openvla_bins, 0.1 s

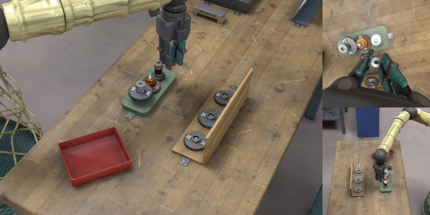R 29 -141 1414, -3 70 72, 85 -35 38, 24. Base. Camera 1042, 2 -69 -72

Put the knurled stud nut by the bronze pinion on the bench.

140 129 133 127 154 156 1 128 128 128
